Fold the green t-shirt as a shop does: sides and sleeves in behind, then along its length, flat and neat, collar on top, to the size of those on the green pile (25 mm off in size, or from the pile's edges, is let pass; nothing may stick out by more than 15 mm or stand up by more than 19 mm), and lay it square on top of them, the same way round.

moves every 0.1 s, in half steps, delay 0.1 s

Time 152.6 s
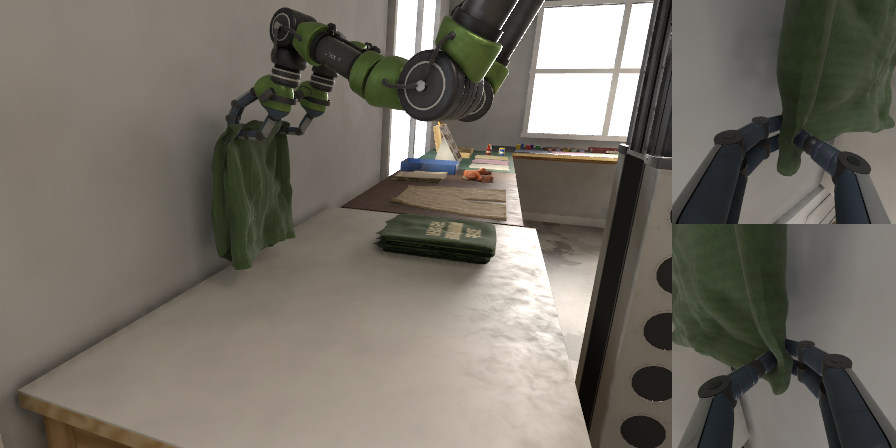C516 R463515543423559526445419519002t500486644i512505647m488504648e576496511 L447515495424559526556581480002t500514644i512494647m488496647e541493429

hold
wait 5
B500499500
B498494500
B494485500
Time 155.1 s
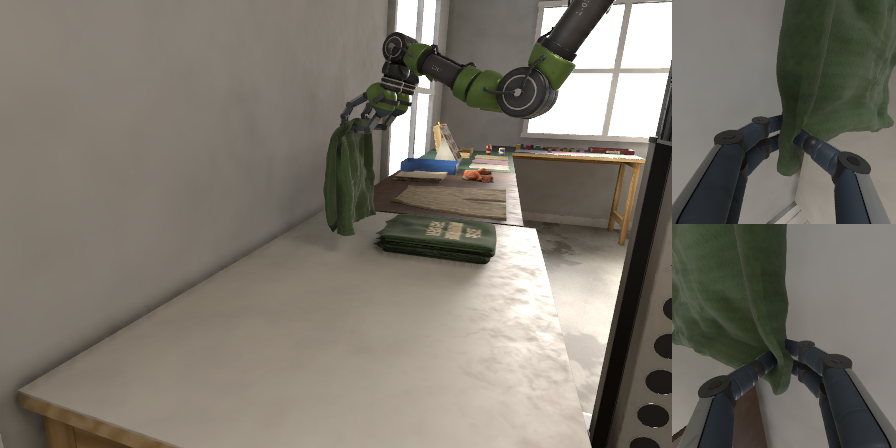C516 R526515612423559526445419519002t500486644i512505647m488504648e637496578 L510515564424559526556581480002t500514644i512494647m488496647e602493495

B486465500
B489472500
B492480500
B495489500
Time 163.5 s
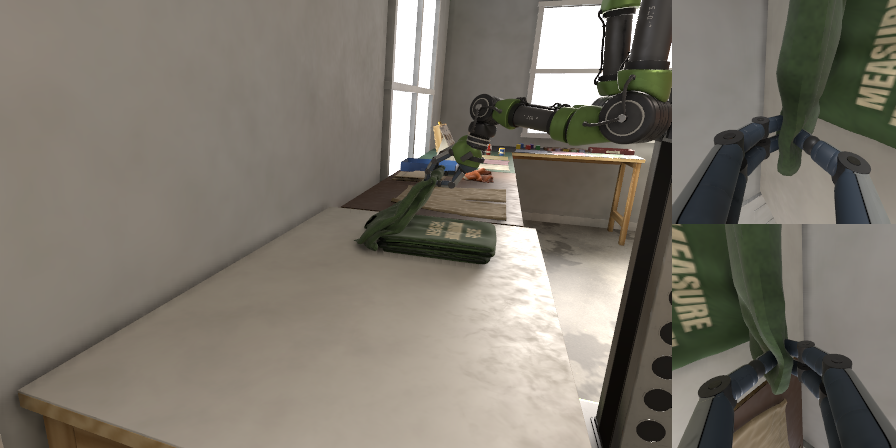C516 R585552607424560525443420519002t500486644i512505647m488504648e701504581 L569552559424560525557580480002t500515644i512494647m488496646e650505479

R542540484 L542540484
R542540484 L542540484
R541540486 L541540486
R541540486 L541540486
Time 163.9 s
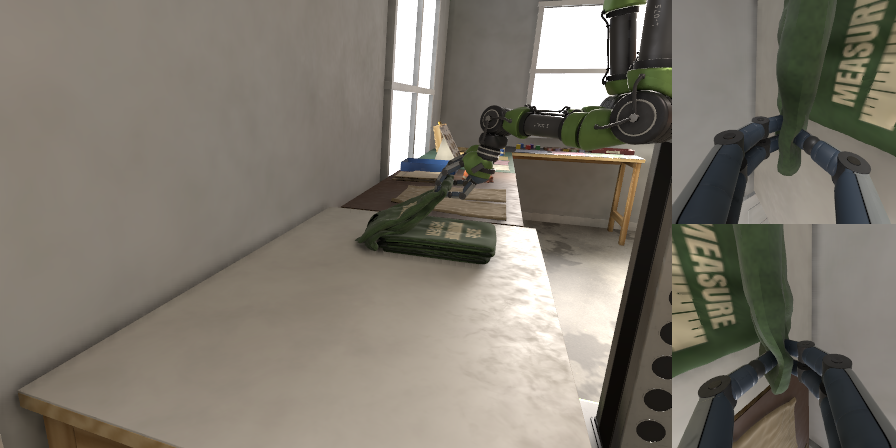C516 R592559604425561525442421520002t500486644i512505647m488504648e708503580 L576559557425561525558579481002t500515644i512494647m488496646e653504474

R541540486501500497500 L542540484499500498500
R542540484 L542540484
R541540486 L541542486
R542542487500500500500 L539542487
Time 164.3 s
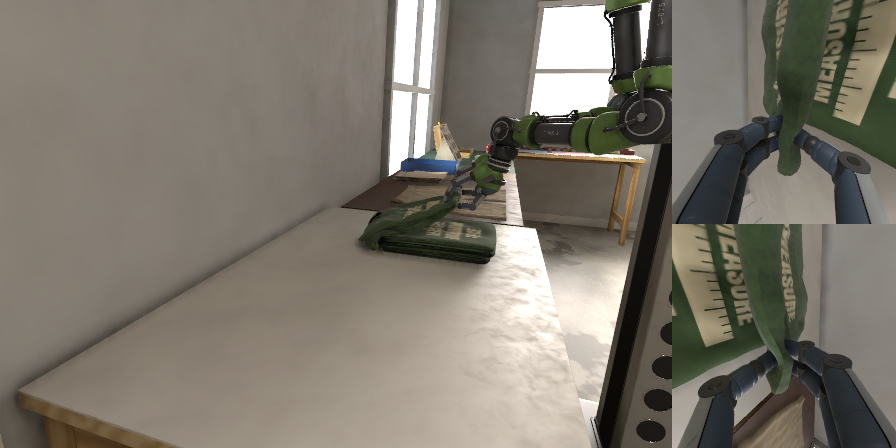C516 R599566602426562525441421520002t500486644i512505647m488504648e713501580 L583566555425561525558579480002t500515644i512494647m488496646e655504469

R540544488 L538544485
R539544487 L538544485
R538542485 L538542485
R536536486 L537536488
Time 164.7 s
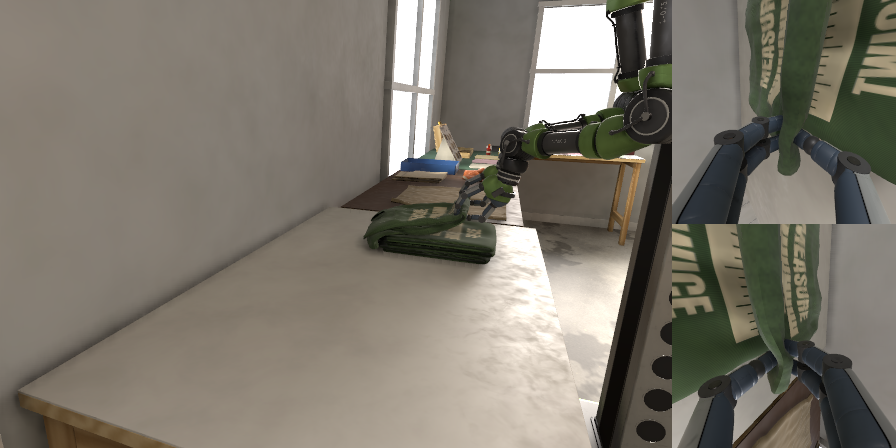C516 R606574600425562525442421520002t500486644i512505647m488504648e718500580 L590574552425561525558579480002t500515644i512494647m488496646e655503466

R536532489 L535532487
R533526488 L533526488
R528522489 L528522489
R527516490 L525516491
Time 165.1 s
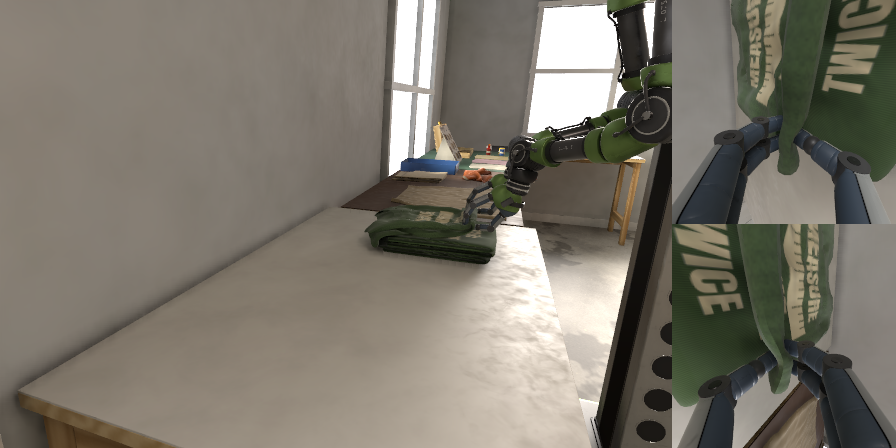C516 R612580598425562525442421520002t500486644i512505647m488504648e722498581 L596580550425561525558579480002t500515644i512494647m488496646e655503464

R522512493 L519512492
R516510495 L516510495
R509506496 L509506496
hold
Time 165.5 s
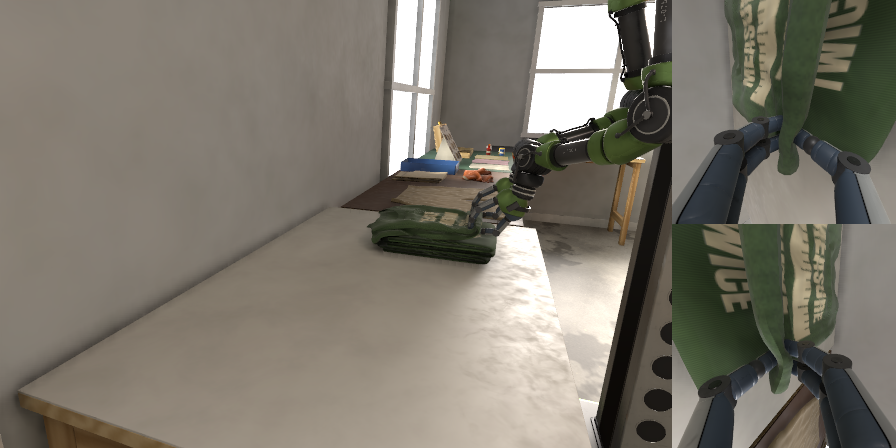C516 R615582597425562525442421520002t500486644i512505647m488504648e724497581 L599582549425561525558579480002t500515644i512494647m488496646e655503462

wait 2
R503500498 L503500498
R506500498 L506500498
R509502496 L509502496
R512502497 L513502494
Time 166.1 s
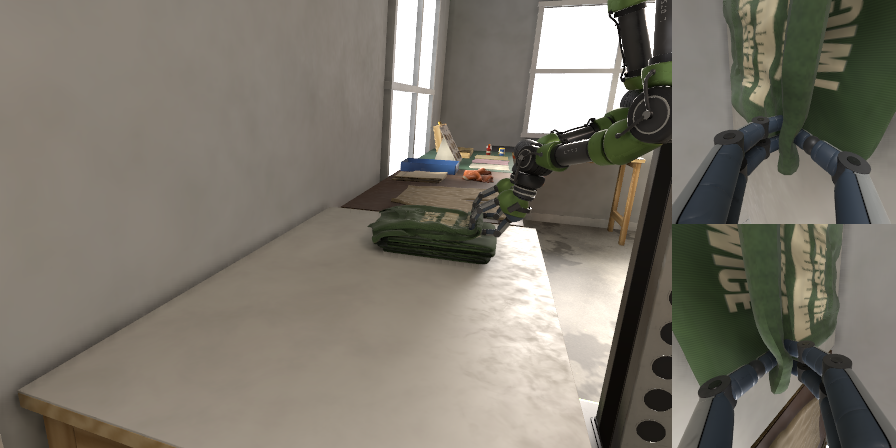C516 R616583596425562525442421520002t500486644i512505647m488504648e725497582 L599583549425562525558579480002t500515644i512494647m488496646e654503462

R516504495 L515504493
R517504494 L516504495
R517506494 L517506494
R516506495 L517506494
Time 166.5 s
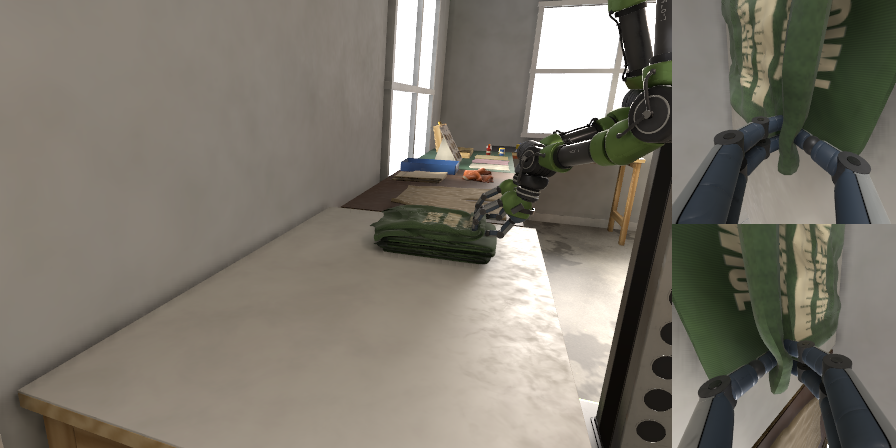C516 R618583596425562525442421520002t500486644i512505647m488504648e726496582 L602583548425562525558579480002t500515644i512494647m488496646e654503461

R516506495 L517506494
R516504495 L516506495
R517504494 L516506495
R516504495 L514504496
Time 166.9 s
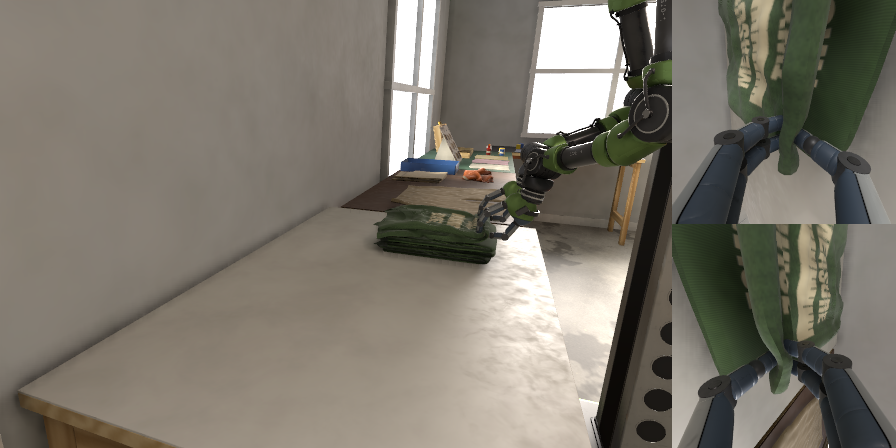C516 R621584595425562525442421520002t500486644i512505647m488504648e728496583 L605585547425562525558579480002t500515644i512494647m488496646e653502459

R511504495 L511504495
R508504497 L509502496
L505502497
R503500498
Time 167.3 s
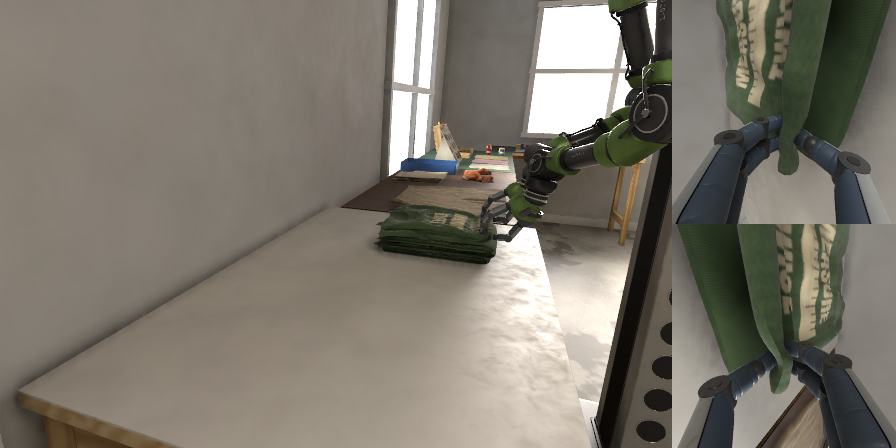C516 R623585594425562525442421520002t500486644i512505647m488504648e729495584 L607585547425562525558579480002t500515644i512494647m488496646e653502459

hold
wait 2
R500500500t500527485i500479487m500476485 Lt500474486i500521488m500520488
R498498501t500509495i500499496m500497495 L500498500t500492495i500502496m500500496
Rt500486501i500523500m500523499 L498496501t500514501i500478500m500476500
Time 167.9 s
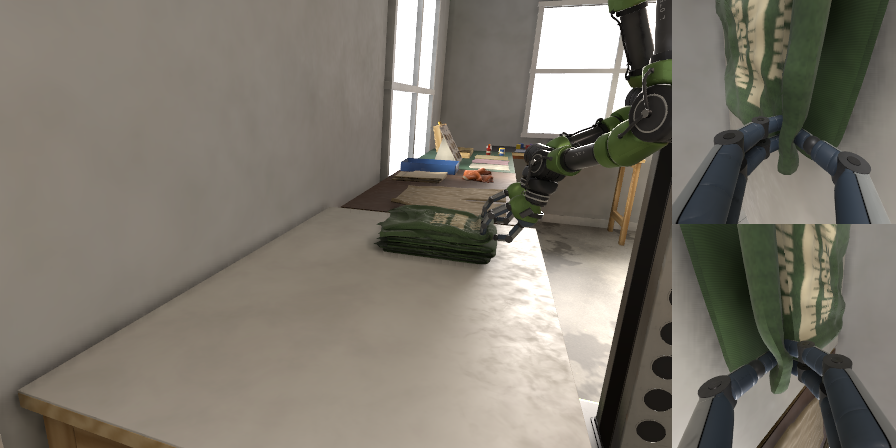C516 R623585594425562525442421520002t500486644i512505647m488504648e729495584 L607586546425562525558579480003t500515644i512494646m488496646e653502459

R497496499t500477502i500530501m500525500 L496496500t500523502i500471500m500474501
R496494500t500473502i500531500m500532499 L496496500t500526503i500470501m500468501
R494494502t500485501i500517500m500519500 L496494500t500515501i500483500m500482500
R497494502t500495500i500506499m500509499 L497494502t500505500i500494500m500492500
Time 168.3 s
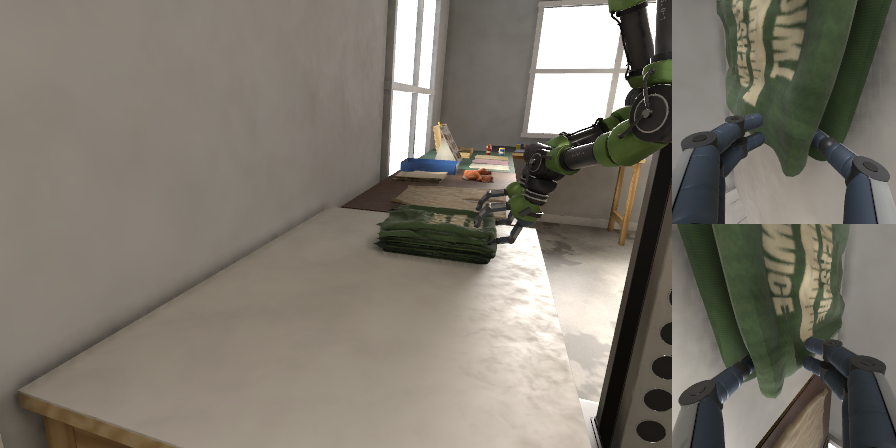C516 R622585594425562525442421520052t500464645i512535647m488532647e729495584 L606585547425562525558579480052t500536646i512466647m488467647e653502459

R498496501m500501500 L497494502
R500496500i500499500 L500496500i500501500
R502496499 L503496498
R506494498 L508494497t500499500
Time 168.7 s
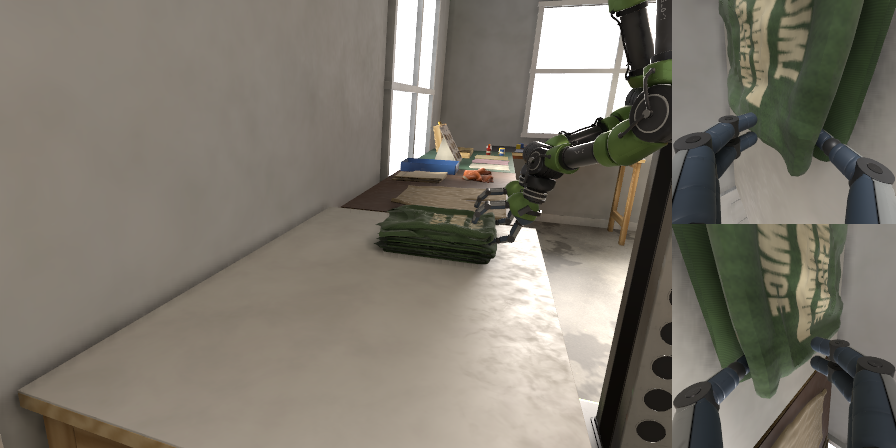C516 R622584594425562525442421520058t500462645i512537646m488536646e729495583 L606584547425562525558579480058t500538645i512463647m488463647e653502459

R509494496 L509494496
R514494496 L513494494
R517494494 L515494493
R519492492 L517492494
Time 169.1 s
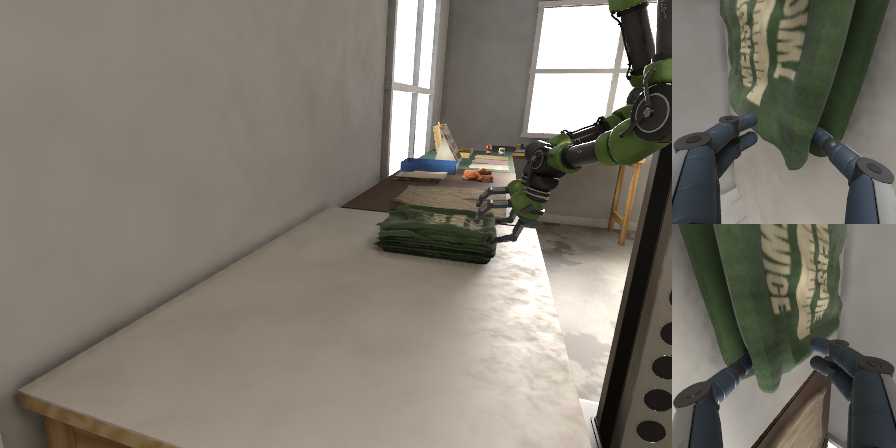C516 R624583594426562525441421520057t500462645i512537646m488536646e730494584 L607583546425562525558579480057t500538645i512463647m488463647e653502458

R519492492 L520492494
R521494491 L522494493
R522494493 L522494493
R523492492 L522494490
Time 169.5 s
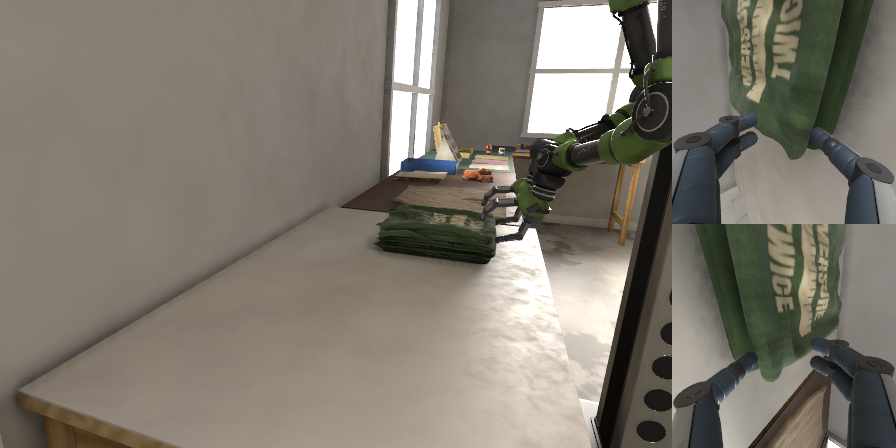C516 R627582592426562525441421520057t500462645i512537646m488536646e734493586 L611582545425562525558579480057t500538645i512463647m488463647e652501455

R523492492 L523494492
R525496491 L525496491
R523498492 L525496491
R523498492 L525498491
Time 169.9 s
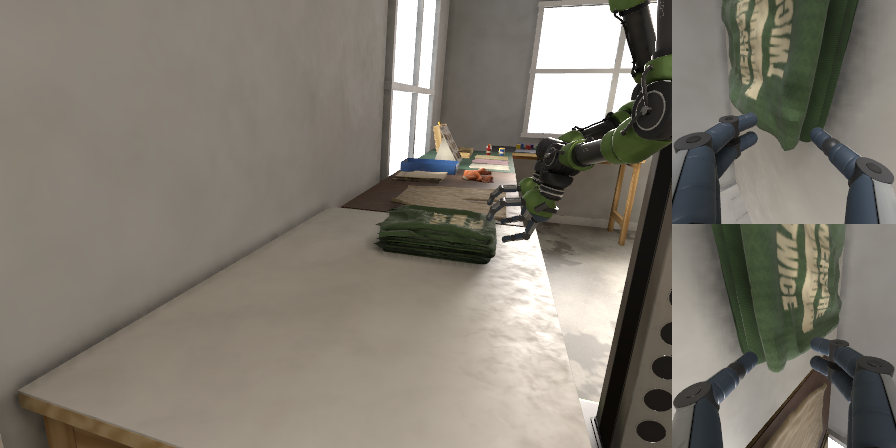C516 R631581591426562525441421520057t500462645i512537646m488536646e737491589 L615581544425562525558579480057t500538645i512463647m488463647e650501453

R523500492 L523500492
R522500490 L522500493
R521500491 L519500492
R517500494 L517500494
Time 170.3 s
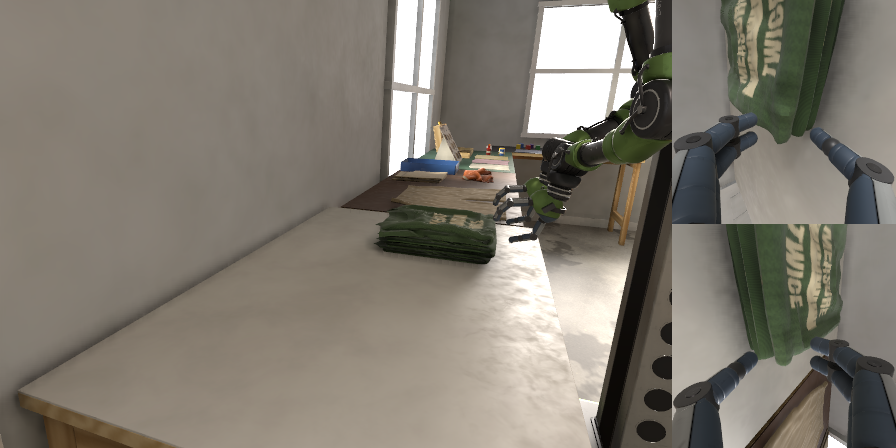C516 R635581590425562525442421520057t500462645i512537646m488536646e739489594 L619581542425561525558579480057t500538645i512463647m488463647e648500452

R514500496 L513500494
R509500496 L509500496
R507500496 L508500497
hold
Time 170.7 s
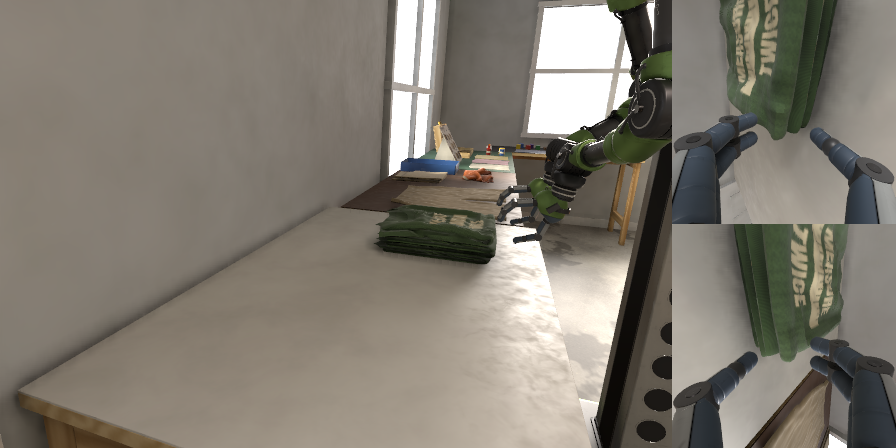C516 R638581589425562525442421520057t500462645i512537646m488536646e740488598 L622581541425562525558579480057t500538645i512463647m488463647e647500451

L502500499
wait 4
L498500501
hold
hold
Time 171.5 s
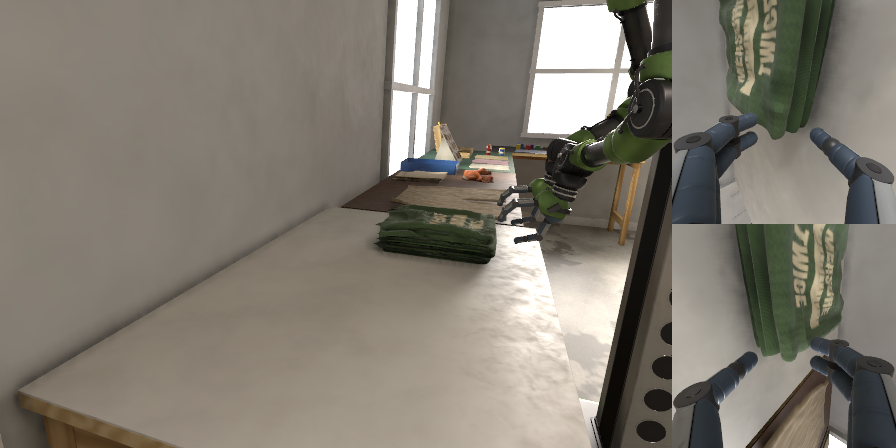C516 R638581589426562525442421520057t500462645i512537646m488536646e740488599 L622581541425562525558579480057t500538645i512463647m488463647e646500451

hold
R500492500t500496500i500504500m500505500 L499492498t500504500i500496500m500496500
R500484500497500499500t500487500i500513500m500513500 L499484498502500499500t500513500i500488500m500487500
R500474500t500480500i500521500m500521500 L499474498502500496500t500521500i500480500m500479500
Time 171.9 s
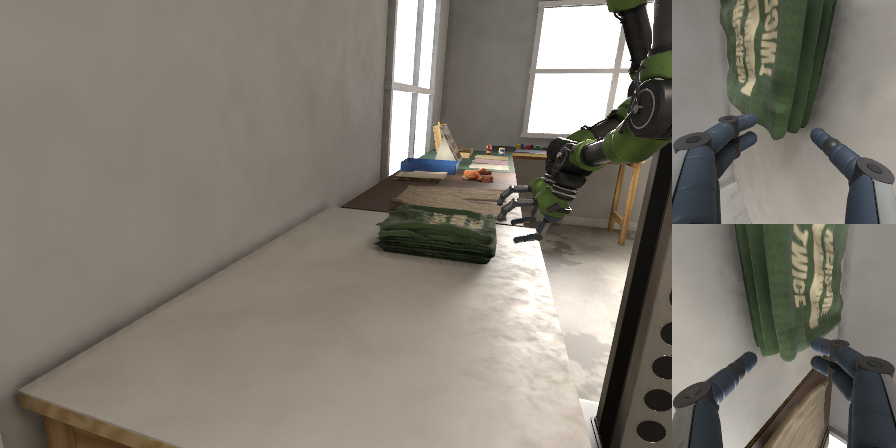C516 R638580589426562525441421520061t500460645i512538646m488538646e740488599 L622580542425562525558579480060t500539645i512461647m488462647e646500451

R497466499496500498500t500475500i500525500m500525500 L498468501502500496500t500525500i500475500m500475500
R496458500493500497500t500474500i500523501m500523501 L497458502503500493500t500526500i500473500m500473500
R494450502493500497500t500483500 L494452502503500493500m500482499
R491446501491500497500t500490499i500510499m500510499 L491446501505500492500
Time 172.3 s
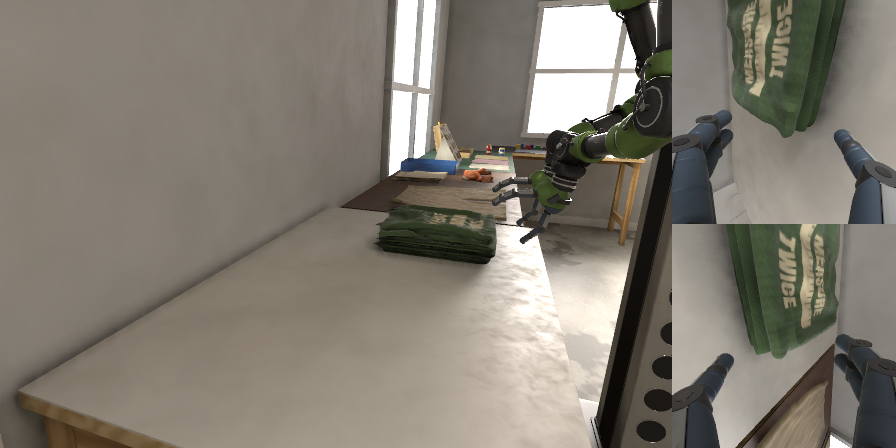C516 R638574589426564523440423522120t500430646i512567647m488567647e743486595 L621574542428564526561577481121t500569646i512431647m488431648e647499449

R488444500491500497500m500505499 L488444503505500492500
R485448503491500497500t500499500 L486448504505500492500t500501500
R482452505492500495500 L483454506505500492500
R478458507490498495500i500501500 L481460508506502491500
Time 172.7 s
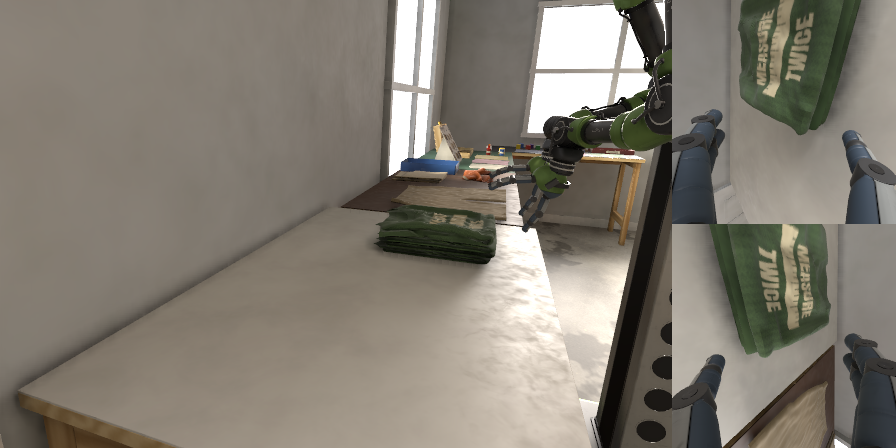C516 R636565589428567520438426526126t500425645i512573647m488574647e746485586 L619565542431567528565574483126t500575646i512426647m488426647e650498445

R474464507488498496500 L476462511510502489500
R468466509486498497500 L468466513510502489500
R459468510484498498500 L460466516510500489500
R451470513483498496500 L453468519508502487500
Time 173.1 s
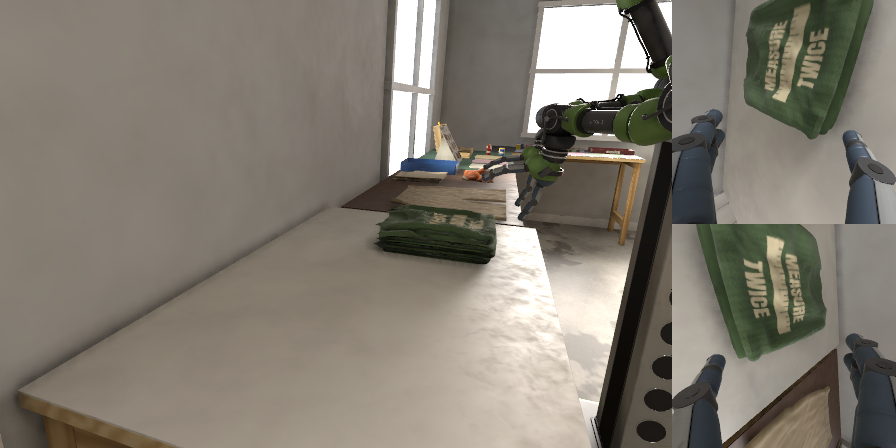C516 R631558590430570514436429531126t500425646i512574646m488574647e743487576 L615558544436569532570571486126t500575646i512426647m488426647e655498445

R443470515483498496500 L448470522510502486500
R440474518485498495500 L441474524511502488500
R437476520485500495500 L438478526511500488500
R435480521484500498500 L436480527510500489500
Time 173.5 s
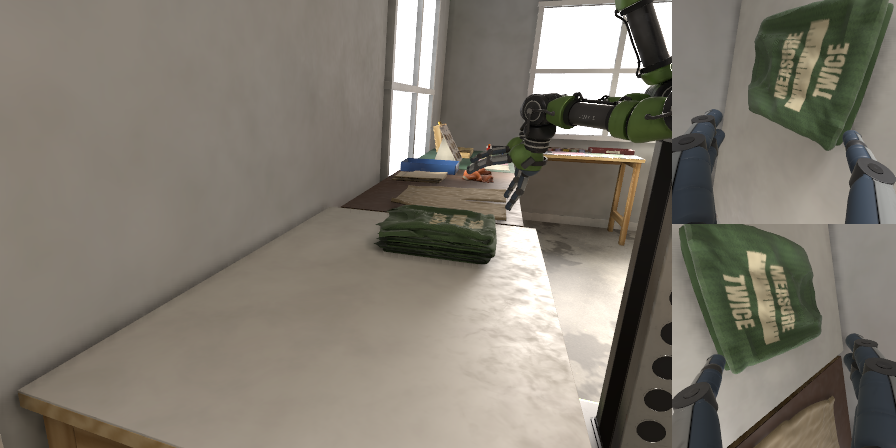C516 R621553593431572506434434537126t500425646i512574647m488574646e731493570 L606553548442572537575566490126t500575646i512426647m488426647e662499451

R434484519484498498500 L436484527510502489500
R434488519484498498500 L437488524510502489500
R437492520486498497500 L439492523510502489500
R437494520486498497500 L439494523509502492500
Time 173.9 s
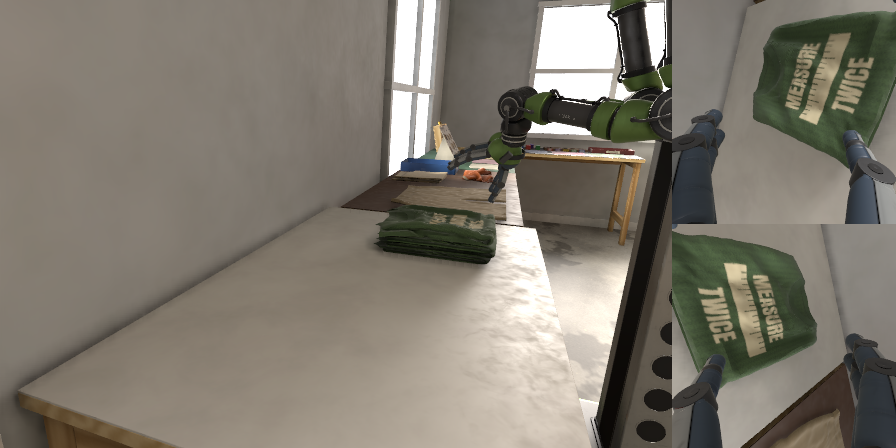C516 R609550596432573498433439543126t500425646i512574647m488574646e717499572 L594551553448574542579560493126t500575646i512426647m488426647e663502461

R438496519487498499500 L439496523509502492500
R437498520487498499500 L437498524509502492500
R435498518487498499500 L437498524509502492500
R434498519489498498500 L435496525509502492500
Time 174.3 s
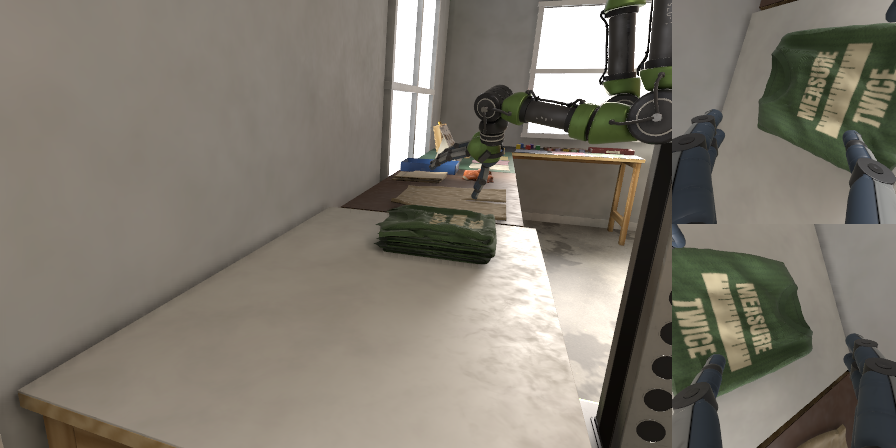C516 R598550599433574492432444547126t500425646i512574647m488574646e703503577 L583550558452574547583556495126t500575646i512426647m488426647e658504471

R434496519490498499500 L435496525507502493500
R430496521488498500500 L434496526507502493500
R431496523488498500500 L434498526509502492500
R433498522488498500500 L435498525509502492500
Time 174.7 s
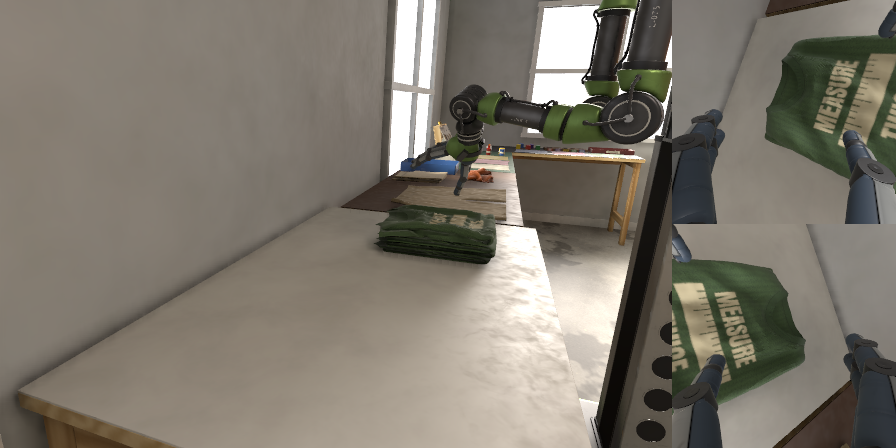C516 R585550603434574486431448550126t500425646i512574647m488574646e690505583 L571550562457574552585552497126t500575646i512426647m488426647e649505480

R438498519490498499500 L439498523507502493500
R446498516492498498500 L446498520507502496500
R455498515493498500500 L456498517505500497500
R464498511494498499500 L467498512505500497500
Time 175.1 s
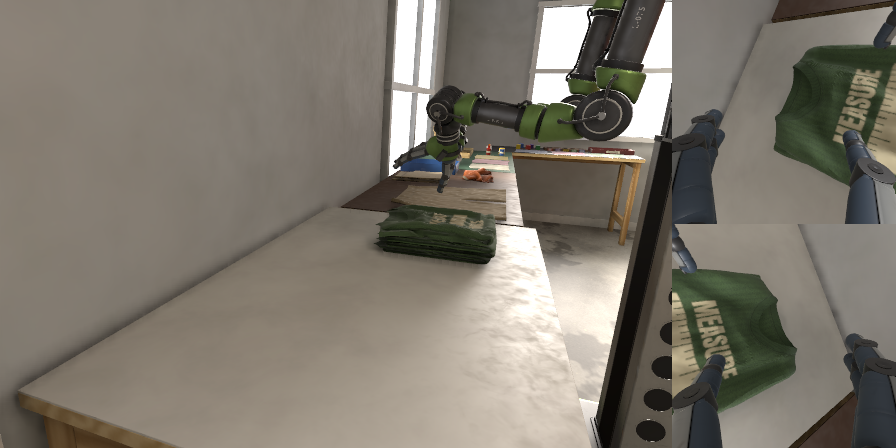C516 R574550606435573480430451552126t500425646i512574647m488574646e677504588 L560550567461573556587549498126t500575646i512426647m488426647e639504487

R474498507496500500500 L477498508
R488498503497500499500 L486498504
L494498502502500499500
R502498499 L500498500
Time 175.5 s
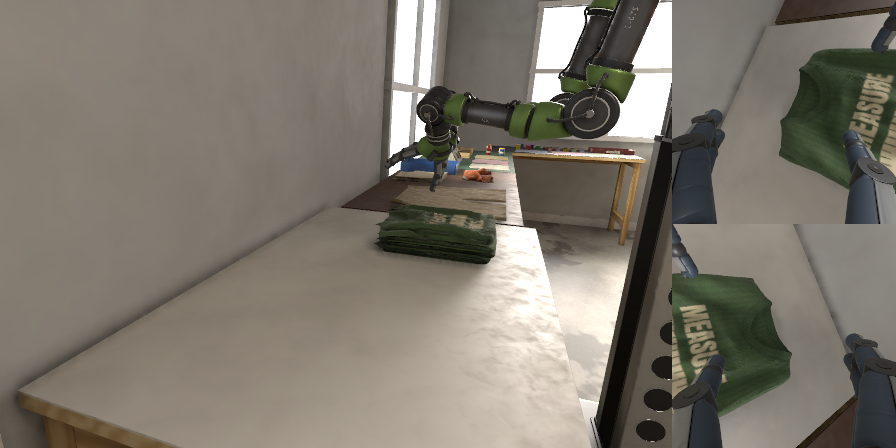C516 R569550608435573478429453553126t500425646i512574647m488574646e671503591 L556550568462573557588548499126t500575646i512426647m488426647e635503489

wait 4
L503498498
hold
hold
hold
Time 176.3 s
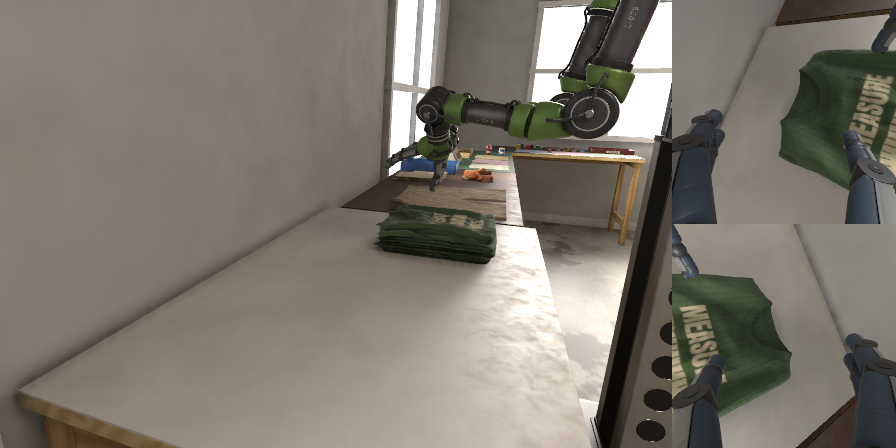C516 R569550608435573478429453553126t500425646i512574647m488574646e671503592 L556550568462573557588547499126t500575646i512426647m488426647e634503489

L502500499498500501500t500496500i500504500m500504500
L499502498t500495500i500505500m500505500
L495502496498500504500m500505500
L494502494498500504500t500496500i500503500m500504500
L490504492496500505500t500496500i500504500m500505500
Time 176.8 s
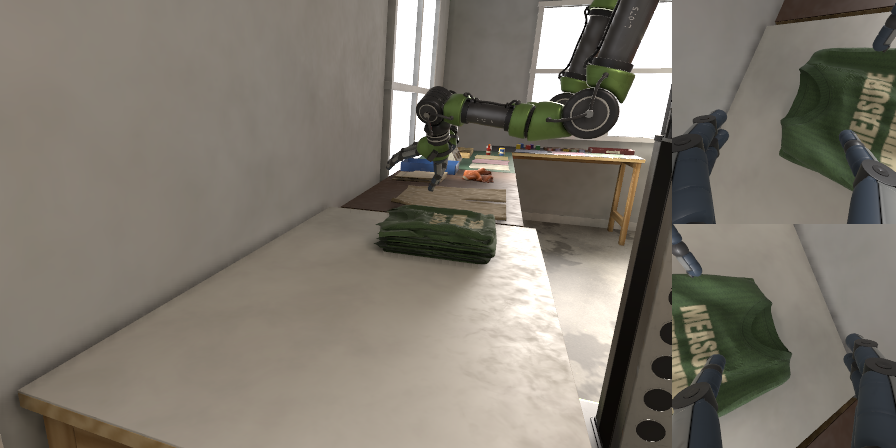C516 R569550608435573478429453553126t500425646i512574647m488574646e671503592 L555550568461573557588548499122t500571646i512431647m488431647e634503490

L490506492496500505500t500496500
L487508492494500506500t500496500i500503500m500504500
L486508490495500508500t500496500i500503500m500504500
L483510489494500509500t500496500i500503500m500504500
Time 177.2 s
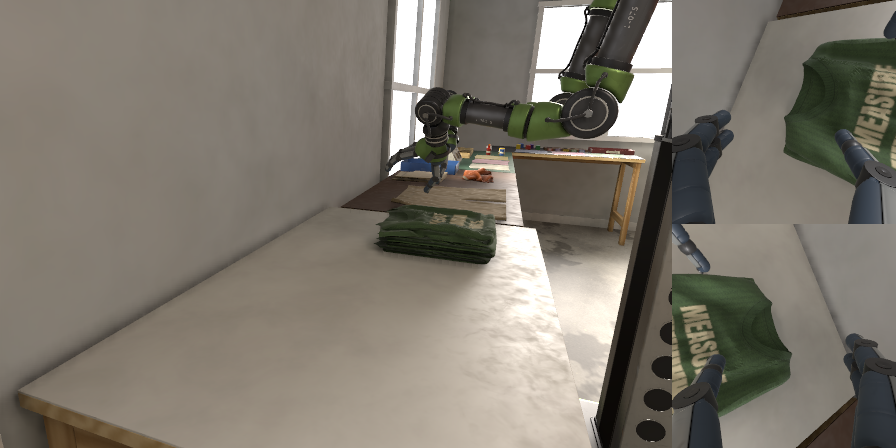C516 R569550608435573478429453553126t500425646i512574647m488574646e671503592 L553551567459573555586550497113t500566646i512435647m488437647e634503490

L483512489494500509500t500496499i500503499m500504499
L485514488492500510500t500497499i500503499m500504499
L484514486492500510500t500496500i500503500m500505500
L482514488492498510500t500495500i500504500m500506500
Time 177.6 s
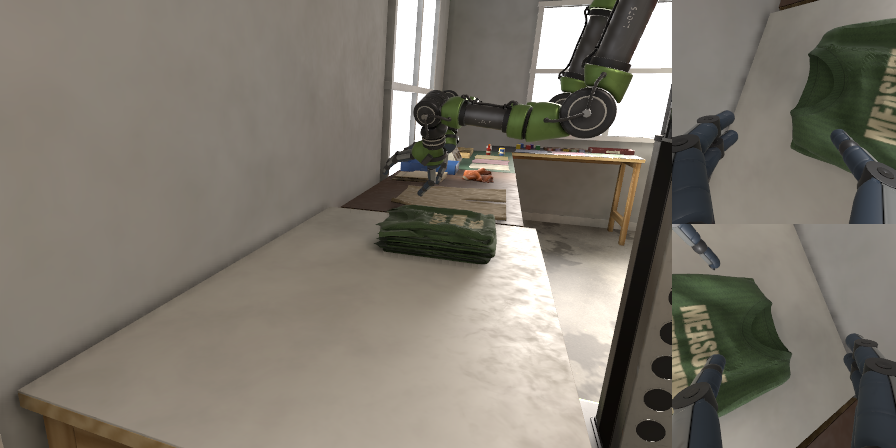C516 R569550608435573478429453553126t500425646i512574647m488574646e671503592 L550554565455573552584555495103t500561645i512439647m488442646e633503490

L483514489494498509500t500494500i500505500m500506500
L483516489494500509500t500495500m500506500
L483516489494500509500t500495500i500505500m500506500
L483516489491500508500t500495500i500505500m500506500
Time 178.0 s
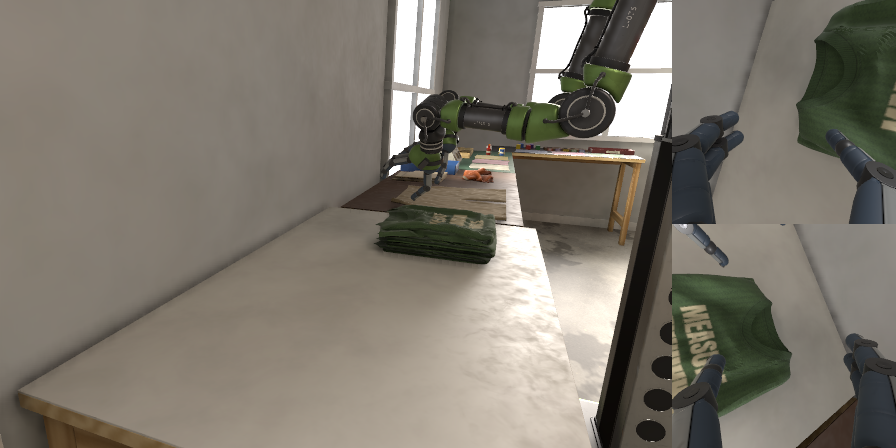C516 R569550608435573478429453553126t500425646i512574647m488574646e671503592 L547557563451572549580559493091t500555645i512444647m488449646e633503490

L483516489492500510500t500495500i500505500m500506500
L483516489492500510500t500495500i500505500m500506500
L485518488494500509500t500495500i500505500m500506500
L486518490494498509500t500495500i500505500m500505500
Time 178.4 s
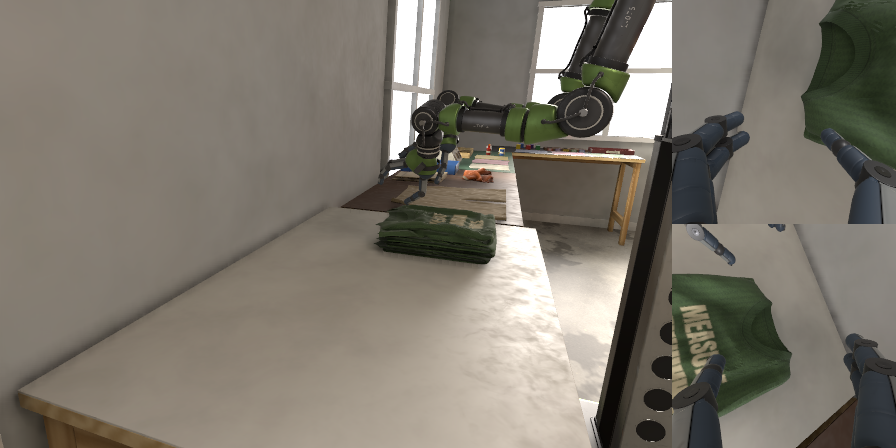C516 R569550608435573478429453553126t500425646i512574647m488574646e671503592 L543560561447572545577563490080t500549645i512449647m488455646e632503491

L485518488494498509500t500495500i500505500m500505500
L483520489492500510500t500495500i500505500m500505500
L483522489492502510500t500495500i500505500m500505500
L483522489492500510500t500495500i500505500m500505500
